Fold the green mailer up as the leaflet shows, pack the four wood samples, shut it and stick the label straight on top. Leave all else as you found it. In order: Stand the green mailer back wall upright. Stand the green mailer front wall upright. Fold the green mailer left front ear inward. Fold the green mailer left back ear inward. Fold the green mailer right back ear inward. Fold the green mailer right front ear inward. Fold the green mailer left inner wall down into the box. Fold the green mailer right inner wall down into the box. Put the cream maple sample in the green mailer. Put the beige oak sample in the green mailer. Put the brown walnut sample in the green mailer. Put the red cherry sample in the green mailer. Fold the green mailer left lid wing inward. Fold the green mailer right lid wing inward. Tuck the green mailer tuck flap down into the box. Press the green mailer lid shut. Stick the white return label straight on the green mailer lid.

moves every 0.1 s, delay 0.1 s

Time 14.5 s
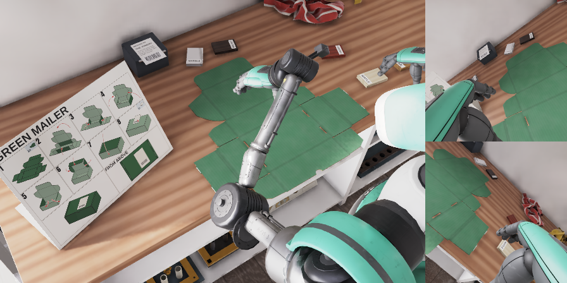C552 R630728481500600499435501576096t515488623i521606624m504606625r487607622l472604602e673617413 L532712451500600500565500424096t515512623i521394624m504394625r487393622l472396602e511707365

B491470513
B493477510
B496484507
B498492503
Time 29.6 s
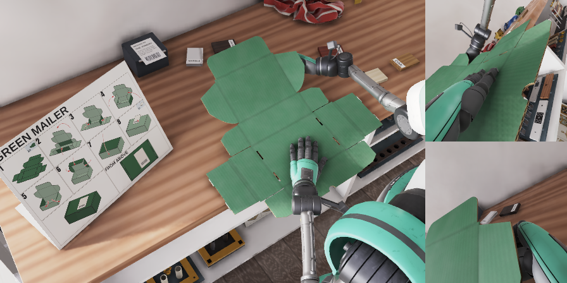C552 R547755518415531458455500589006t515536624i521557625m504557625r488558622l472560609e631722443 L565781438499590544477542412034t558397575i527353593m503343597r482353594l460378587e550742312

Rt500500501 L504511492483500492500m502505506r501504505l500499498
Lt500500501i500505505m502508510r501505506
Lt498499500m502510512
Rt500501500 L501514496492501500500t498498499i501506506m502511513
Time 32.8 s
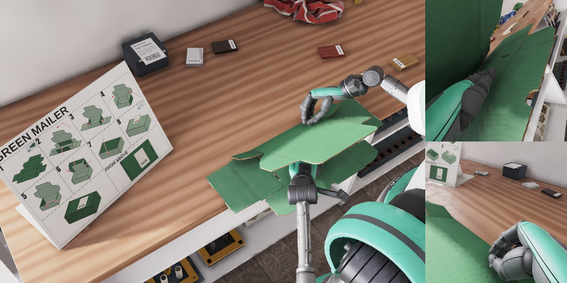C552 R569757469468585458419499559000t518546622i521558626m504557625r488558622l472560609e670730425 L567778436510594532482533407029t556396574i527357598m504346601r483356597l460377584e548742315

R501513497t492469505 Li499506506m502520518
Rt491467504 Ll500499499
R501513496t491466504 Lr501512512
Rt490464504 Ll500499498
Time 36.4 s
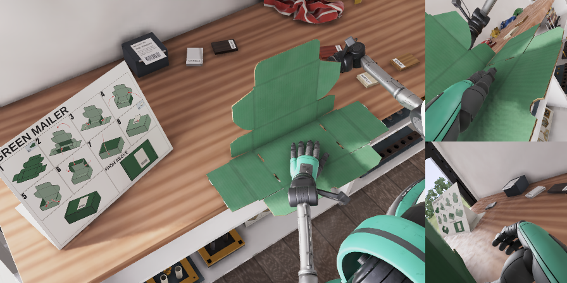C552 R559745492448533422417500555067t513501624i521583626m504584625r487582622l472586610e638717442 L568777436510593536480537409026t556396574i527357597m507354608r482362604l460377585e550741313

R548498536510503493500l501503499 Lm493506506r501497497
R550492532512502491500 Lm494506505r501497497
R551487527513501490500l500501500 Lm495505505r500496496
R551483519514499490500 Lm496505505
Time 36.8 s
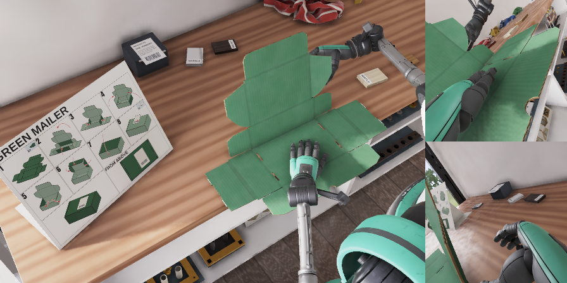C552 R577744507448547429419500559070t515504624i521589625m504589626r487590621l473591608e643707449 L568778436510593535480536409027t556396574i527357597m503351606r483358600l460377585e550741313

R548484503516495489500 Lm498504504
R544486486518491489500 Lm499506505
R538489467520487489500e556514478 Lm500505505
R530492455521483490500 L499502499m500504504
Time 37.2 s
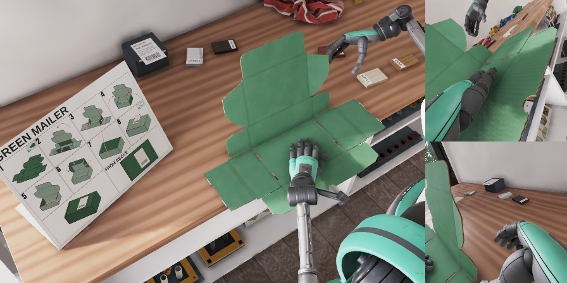C552 R598738509462570440415499553070t515504624i521589625m504589626r487590621l472592608e660709447 L567778436510593534481536409028t556396574i527357597m501348604r482355597l460377585e550741314

R513497451522480493500 L500497498m501504504
R496501455523479497500 L500491498m501504504e493499501
R481506458524479502500 L500486499m502502503e488497501
R472509460525478505500 L499482499m502499499e490497501
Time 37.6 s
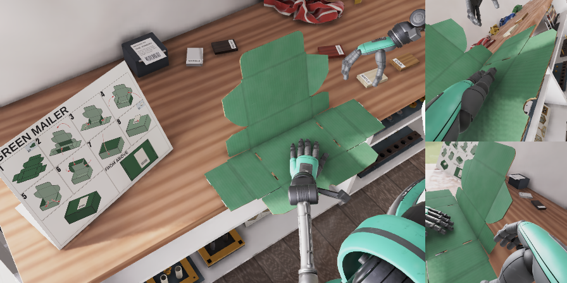C552 R606737491484591461404495528070t515504624i521589625m504589626r487590621l473592608e679713436 L567776436510594533481534408027t556396574i527357597m501351606r482355597l460377585e549741314

R469510461525478506500 L500479498m502496496
R468510463523478505500 L501482495m502496495
R465512468516480502500 L503489488501501500500
R461514473509483498500 L504496481503503500500
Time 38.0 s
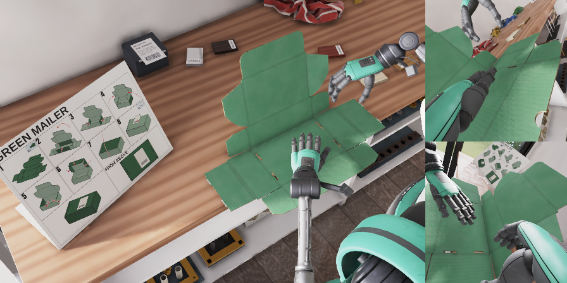C552 R594741476485598491402484492070t515504624i521589625m504589626r487590621l473592608e681719429 L567769434510594532481534408029t556396574i527357597m504348604r482355597l460377585e547740313

R458516477505484495500 L504500476504504500500
R457516479503485494500 L504503473505504500500
R456516479502486493500 L505504472505504500500
R459516480502486494500 L506505471505505500500
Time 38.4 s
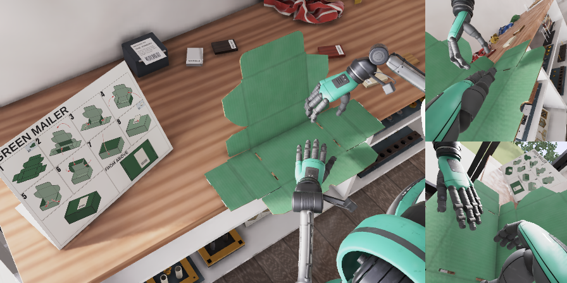C552 R577748466492600498406492466070t515504624i521589625m504589626r487590621l473592608e670721434 L569768425511592537477539411029t556396574i527357597m505347602r482355597l460377585e544739302

R470515485502489496500 L507506465505504499500
R482514491501494498500 L509508457505504498500
R493513496500498499500 L511509450505504498500
R498513498 L512511449506503498500
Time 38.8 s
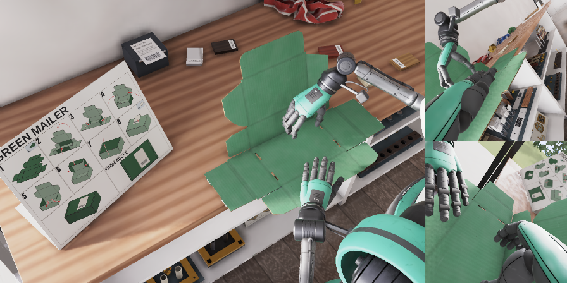C552 R564755459500600500412500452070t515504624i521589625m504589626r487590621l473592608e656722437 L572770410515589544472546416029t556396574i527357597m505347602r482355597l460377585e540734286

R500514499 L511515456506503498500
R500513500 L508521468507502497500
R500513501 L504528483507501496500
R500513501 L499532497507501497500
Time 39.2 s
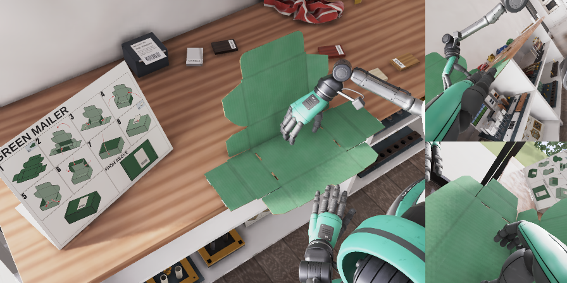C552 R563760458500600500413500451070t515504624i521589625m504589626r487590621l473592608e655723435 L577777392519584552471555422029t556396574i527357597m505347602r482355597l460377585e533723273

R500508501 L492530511507500498500
R500503500 L487523519505500498500
L491512514
R501500500 L497504505
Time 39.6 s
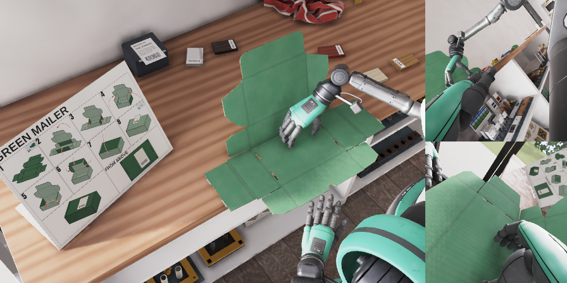C552 R563764459500600500413500452070t515504624i521589625m504589626r487590621l473592608e655724435 L574789395522577559473563428029t556396574i527357597m505347602r483355597l460377585e526724283

L500500500500500500500
L500500500
hold
R500501500
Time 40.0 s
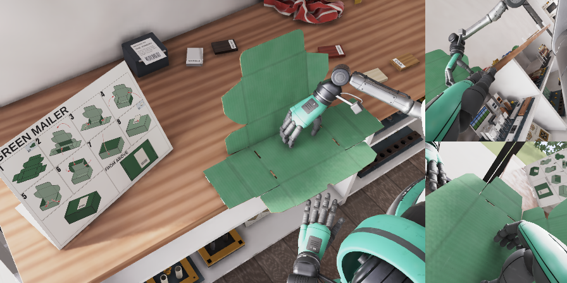C552 R563764459500600500413500452070t515504624i521589625m504589626r487590621l473592608e656724435 L573789396523577560473564428029t556396574i527357597m505347602r483354596l460377585e525724285

R500503500
R500505500 Lr499501501
R500507500
R500508500m500501500
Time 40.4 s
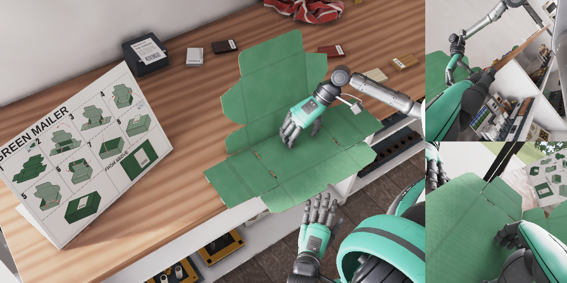C552 R563765459500600500413500452070t515504624i521589625m504589625r487590621l473592608e656724434 L573789396523577560472564428029t556396574i527357597m505347602r483354596l460377585e525724285

Lr500502502
Lr500503502
Rm500502501 Lr500503503
hold
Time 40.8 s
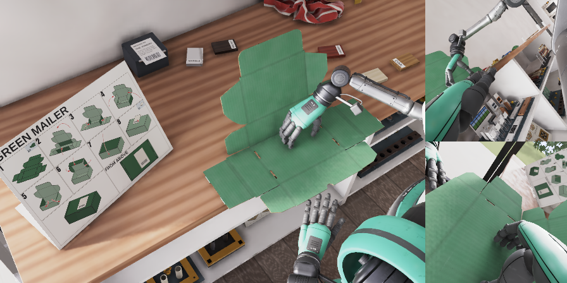C552 R563765459499600500413499452070t515504624i521589625m504588625r487590621l473592608e655724434 L574789396523577560472564428029t556396574i527357597m505347602r482354596l460377585e525724285

R501508500 L499500502r500503503
R501510500i499500500m500503501 L492497510500502500500
L485494520500504500500r500503504
Rt501501501 L486486524499504499500
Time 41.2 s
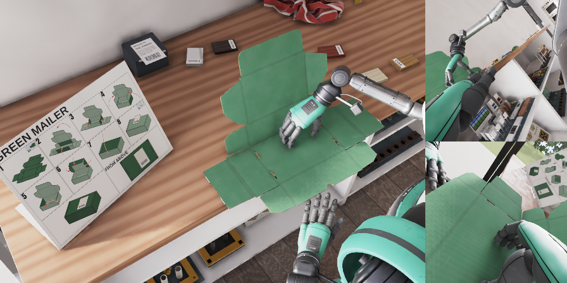C552 R563765459499600500412499452070t515504624i521589625m504588625r487590621l473592608e655724434 L573789397523577560471564429029t556396574i527357597m505347602r484355597l461378586e524724286

R501511499m501503501 L491478524r496503504
Rt504503501i501500500 L495471519496501500500r492502502l499498497
Rt505502501m501502501 L495465515495500502500r490502502
Rt504507501i501497501m501499501 L494463515492497503500r489501502
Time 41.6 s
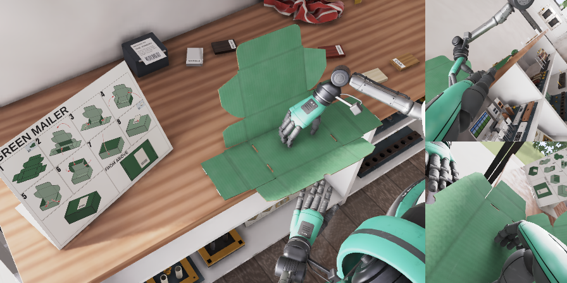C552 R563765459499600501412499452073t511501624i520589625m503589625r487590621l473592608e655724434 L569782403526577559469564430029t556396574i527357597m505347602r490356598l461380588e517721291

Rt504514500i501493500m501497500 L493464517488494503500r492502502
Rt504521500i501490500m501495500 L491467520485491504500r492503503
Rt504523500i501489500m501494500 L488471523484490506500r494506506
Rt504518500i500493500m500497500 L486477526480491506500r495501500
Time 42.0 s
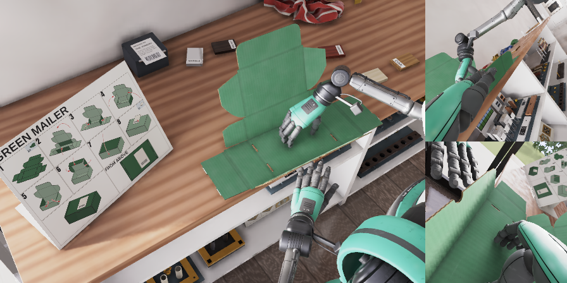C552 R563765459499600501412499452069t511503624i520587625m504588625r487590621l473592608e655724434 L566767409518585549471552420029t556396574i527357597m505347602r482356599l461379587e524725288

Rt504511500i500497500m500501500 L486483528478492506500r495499498l499498498
Rt504504500i500499500 L488496524481495505500r496498496l500500501
Rt503501500i501501500m500503500 L491508517488499503500r497498496
Rt502499500i501502500 L494519509494501501500r499499497
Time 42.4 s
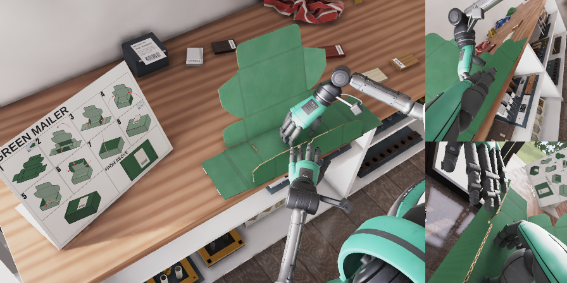C552 R563765459500600501412500452059t513511624i520584625m504586625r487590621l473592608e655724435 L561761418506596526476527407029t556396574i527357597m505347602r480357600l460376584e528732303

Rt502498500i500503500 L497525504498501499500r499500498
R500511499t502497500 L497529502499502499500r501505503
Ri500504501m500502501 L496527503500502499500r501501498
R501510499t502496501 L498519502
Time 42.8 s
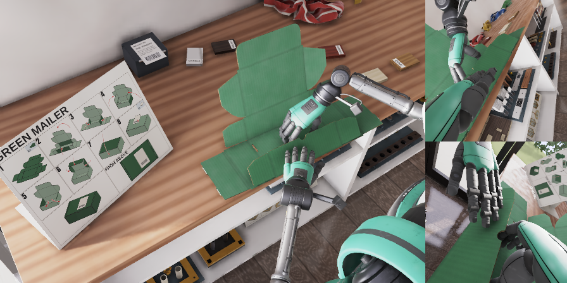C552 R563765459500600501412500452060t513510624i521584625m504586625r487590621l473592608e655724435 L559769421506597523474524407029t556396574i527357597m505347602r479353595l460377585e528732306

L499513502r501506505
R501511499i501505500m500502500 L500509502496500500500r501507508l500502502
R501512499 L500506501m499502503r501507510
Rt502496500 L502494498495499500500r501507511l500502501
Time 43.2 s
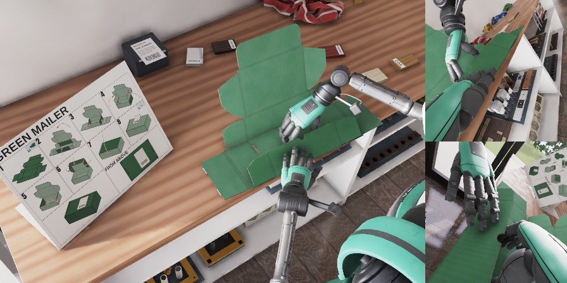C552 R563765459500600500412500452061t513509625i520583626m504587625r487590621l473592608e655724435 L559772421506596527473528408030t556396574i527357597m505345600r481350588l460377585e528732304

R502512500 L504480495496498499500m499503503r501508511l500499499
L505471494499498498500m499502502r500507509l500499498
L505471492502499498500m500500499l500499499
R502511499 L507485485508502497500m500499499
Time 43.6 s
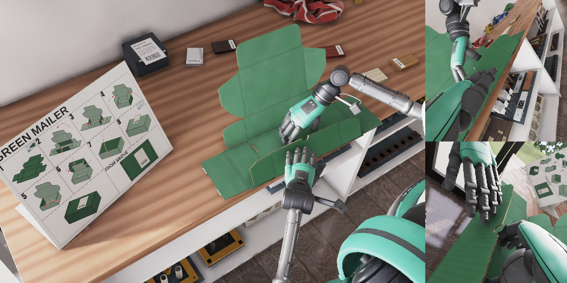C552 R563765459500600500412500452062t514510625i521584625m504589625r487590621l473592608e655724435 L560765419507596527475528407029t556396574i527357597m504348603r484358599l460377585e528732302

L509501478514506496500r498500500
L510511472513508496500r498499500
L511513471509508496500
L507509482r500497498
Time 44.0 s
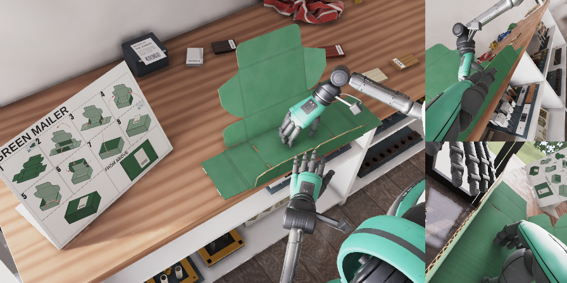C552 R563765459500600500412500452062t514509625i521584625m504589625r487590621l473592608e655724435 L564763410513590541471543414029t556396574i527357597m504347602r482358600l460377585e526727289

L503504494501502499500r501498497
Lr501498498
hold
L499500501
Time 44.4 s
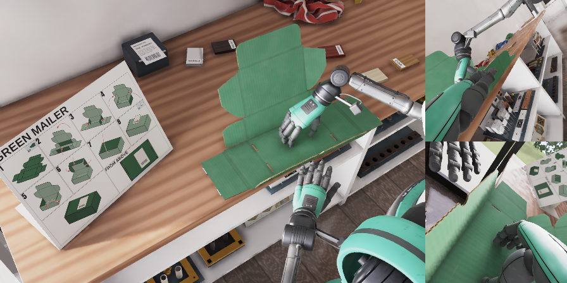C552 R563765459500600500412500452062t514509625i521584625m504588625r487590621l473592608e655724435 L566765405517588544468547418029t556396574i527357597m504347602r482356598l460377585e524724285

hold
R502511497499499499500 Lr500499499
R503511494499497499500
R503510490499496499500 Lr500501500
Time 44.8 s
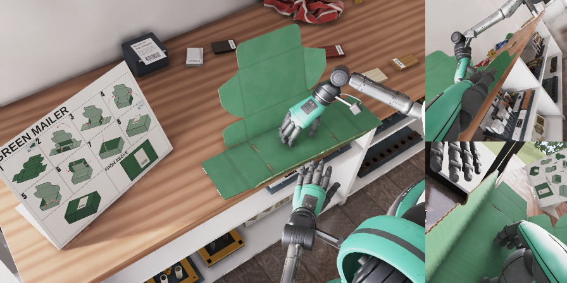C552 R563765459500600500413500451062t513509624i520584625m504588625r487590621l473592608e655724435 L566765405517588544468547418029t556396574i527357597m504347602r482354597l460377585e524724285

R504510488499496499500 Lr500501501
R504510487499496499500
R504510487499496499500
R503510489499496499500
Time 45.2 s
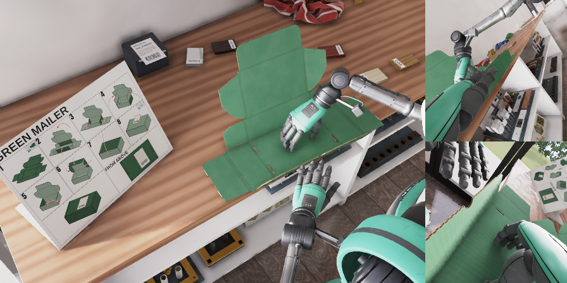C552 R564765455499600500416499446067t511505624i520586625m504588625r487590621l473592608e656725434 L566765406517588544468547418029t556396574i527357597m504347602r482355598l460377585e524724285

R502511493
hold
Lr500499499
hold
Lr500501500
Lr500501501
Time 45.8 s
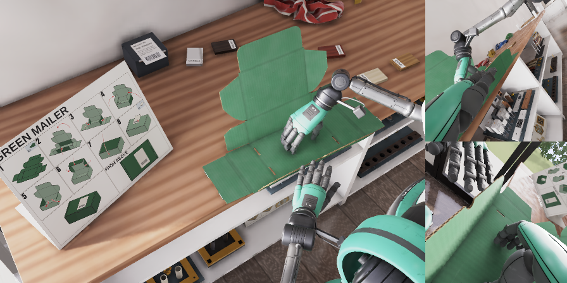C552 R564765453499600500417499444068t511503624i520586625m504588625r487590621l473592608e656725434 L566765406517588544468547418029t556396574i527357597m504347602r482354597l460377585e524724285

Lt502501501i500501501r500499499
Lt517516509i498506507m500505505r500500501
Lt522543528i496520519m500517514r501508508l502503504
Lt504572542i495531523m500535520r503520516l505507508
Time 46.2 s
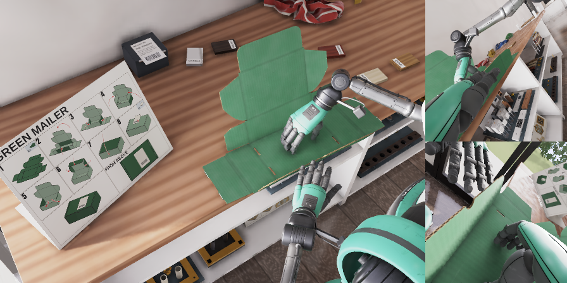C552 R564765453499600500417499444068t511503624i520586625m504588625r487590621l473592608e656725434 L566765406517588544468547418034t565404579i526360601m504350605r482355597l460377585e524724285

Lt463589542i496530519m500537517r504528519l509513513
Lt440577524m500524509r503529517l508512511
Lt455542508m500513503r501524514
Lt475521497m500506500r498524512l503504503
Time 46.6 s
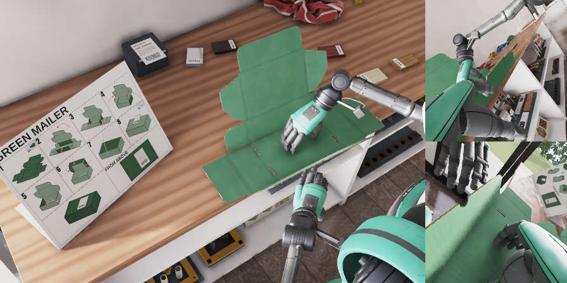C552 R564765453499600500417499444069t511503624i520586625m504588625r487590621l473592608e656725434 L567763405517587546468549419094t531499626i521393624m504388625r490371610l470390598e524723285

Lt491509497m500504500r497523511l502505503
Lr497524510
L495507502494498498500t497499500i500503501m500503500r495526509l501504503
R502512499 L483505499488495489500t499497501i500504501m499504500r497522507l500501501
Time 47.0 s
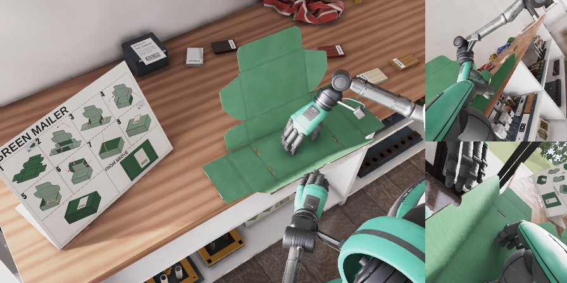C552 R564765453499600500417499444069t511503624i520586625m504588625r487590621l473592608e656725434 L567763405518586547467550420096t516512623i521394624m505394625r494380615l472396602e523723284

L469502496481491480500t499496502i500502501m498501500r493518507l500501501
L461500493478488475500t500497501i500503501m498501500r495512504l500503502
L462498491479488473500t500496501i500504501m499503500r497504501l496503502
L462499491479488473500t500496501i500503501m500501500r498503500l495506504e485481497
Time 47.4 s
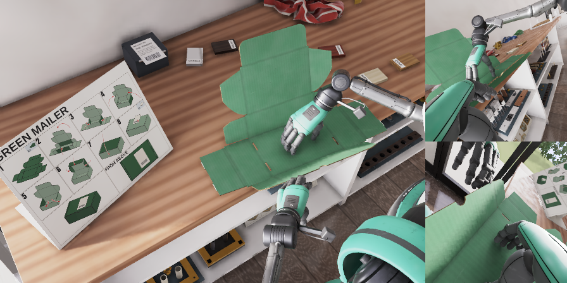C552 R564765453499600500417499444070t511503624i520589625m504588625r487590621l473592608e656725434 L557762401538587532489538408095t515508624i521398625m504398626r490397621l478395601e517716284

L463498492480489473500t500493502i500503501m500501500r497504500l494501501
L464497491480489473500t500494501l495502501
L465496492481489473500r499502500l495501501
L472496498486491479500t500497500i500502500l497502501
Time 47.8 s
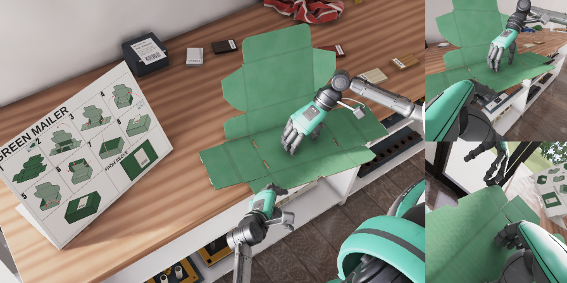C552 R564765453499600500417499444071t511503624i520589625m504588625r487590621l473592608e656725434 L544760396565574518514511402085t515500626i521402627m504399626r488402622l475401605e512709282

L480497505491493487500t500497500i500502500m500501500r500501500
R502511499 L487499512495494494500t500495501i500503500m499501500r500502500l499501501
L489501518498495498500t500494500i500504500m499500500r500503500l499500500
L491501521500496500500t500493500i500505500m499497500r500503500l499501500
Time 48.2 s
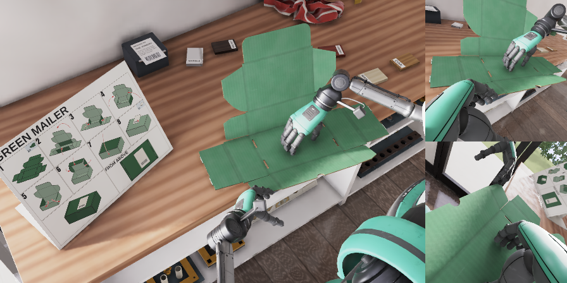C552 R564765453499600500417499444071t512503624i520589625m504588625r487590621l473592608e656725434 L537758398576563517524497403074t515496626i521405627m505409626r488405622l473405607e511709284

R502511498 L492502521500497500500t500494499r500502500l500499500
Rt503505500 L494501523500497499500t500492499i500506500m499495500r500503500l500503501
Rt502508501i501499501 L497501524500498499500t500495499i500505499m499495500r500504500l500504502
Rm500501501 L499501525500498498500t501489498i500509499m500497500r500506500l500507502
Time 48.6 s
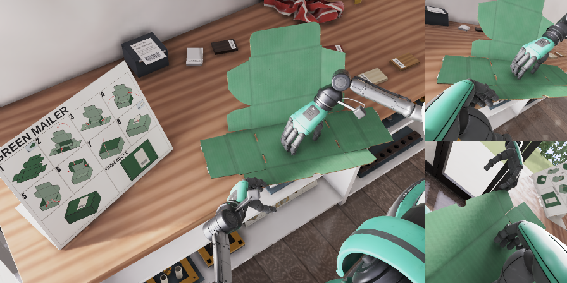C552 R564765453499600500417499444072t514500624i520588625m504587625r487590621l473592608e656725434 L533758406575563521529497404057t515487626i521412627m504417625r488409622l473406607e511712289

Ri501500500 L502502525500497498500t501491498i500509499m500498500r500508500
Rt501506500i502502500 L509501523501491498500t501485497i500512499m500501501l500502501
L518500520502483497500t499505500i500501500r500501500l500503500
Rt501506500 L524499516502481496500i500499500r500502500l500506500
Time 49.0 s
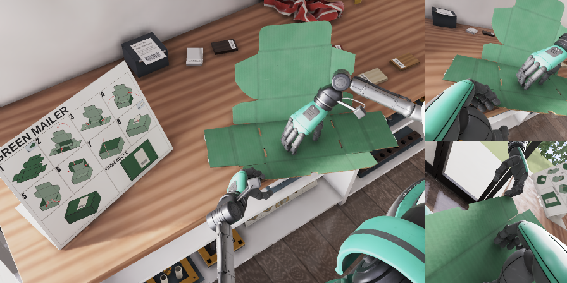C552 R564765453499600500417499444069t515501624i520585625m504586625r487590621l473592608e657725434 L533758415573561530540497409035t516474623i521424625m504424623r487420622l472411609e511715295

L528497514503483496500m500496502l500506500e524524494
Rt500504500m500503500 L527497513503484496500t500502501i500502500m500499502r501502500l499500500e544540494
Ri501505500 L523499514503488496500t500495500i500503500m500499501r501503500l500503500
L518501517502493497500t501488499i500506499m500499501r501505500l500509500
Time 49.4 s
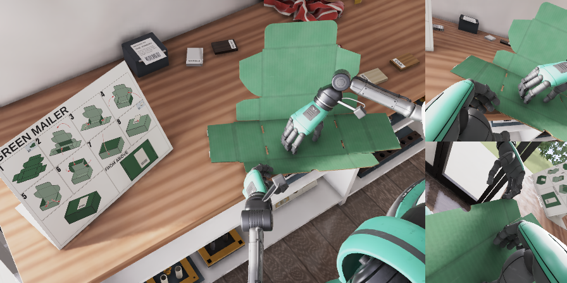C552 R564765453499600500417499444068t515502624i520584625m504587625r487590621l473592608e657725434 L542756420565556551563497423043t515483625i521423626m504428624r487423621l472417609e521724291

L517502519502498497500t501482496i500509498m500499501r501506500l500510500
Rt501503501 L517503519502500497500t501481495i500511498m500499502r501505500l500508500
L515503515t501485496i500509499m500499503r500504500l500505500
L512502510501503499500t501491498i500507499m500499503r500503500l500504500
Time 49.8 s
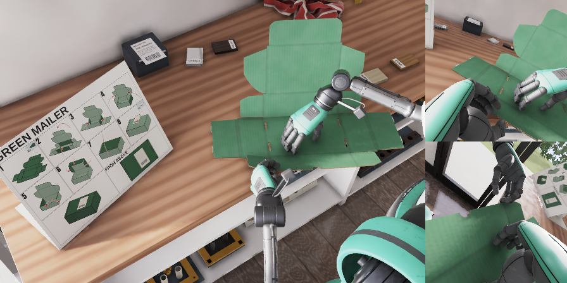C552 R564765453499600500417499444068t514501624i520581625m504587625r487590621l473592608e657725434 L546756425563553557568497427015t516464621i521433624m504434621r487431621l472428609e530731294

Lt500495499i500505499m500500503r500504500l500504500
L510502506t500496499i500504499m501500503l500504500
L510503507500504499500i500503500r500503501l500504500
L506502506t500497500i500503500m500501502r501501501l500504500
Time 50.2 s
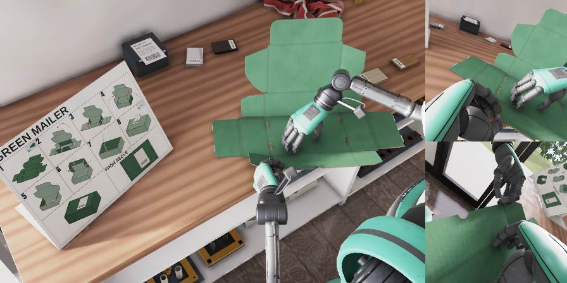C552 R564765453499600500417499444068t514501624i520579625m504588625r487590621l473592608e657725434 L547756426564553556567497426003t517456619i521440623m505437622r487437621l472433610e531732296

L506501505501503499500t500497500i500503500r501501501l500503500
L507501505501503499500t500497500i500503500m499500502l500503500
L507502506t500496499i500504499m500501501r501502500l500503500
L507502506500503499500l500503500
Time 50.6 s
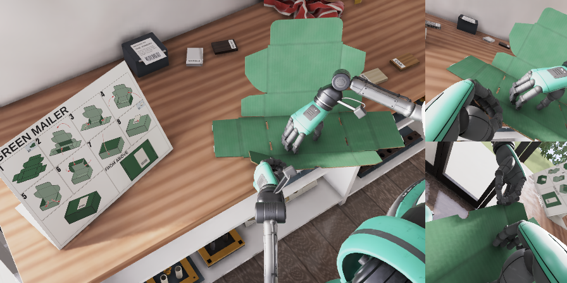C552 R564765453499600500417499444068t514501624i520579625m504588625r487590621l473592608e657725434 L548756427565553554565497424000t517454619i521442623m504440622r487440621l472437609e530732297

L508501506501504499500t500498500i500503500m500500502r501501501l500503500
L507501506501504500500t499506503i500499501m499497503
L508502505t499510504i500497501r501500501
L509502506500503499500t500506502i500499500m499497503r501500501l500502500
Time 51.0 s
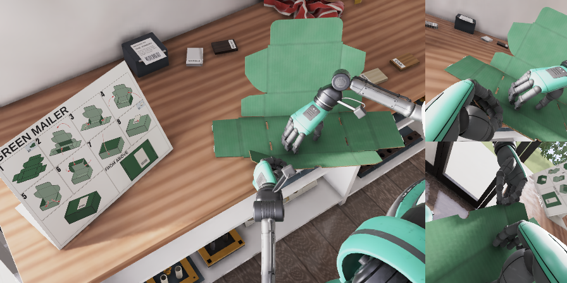C552 R564765453499600500417499444068t514501624i520579625m504587625r487590621l473592608e657725434 L548755427566553553564497423000t516456621i521442624m505443622r487443621l472440609e528731298

Lt501495498i500504499m499499502
Lt502486495i499508498m500500502
hold
Lt500494498i500504499r501500500
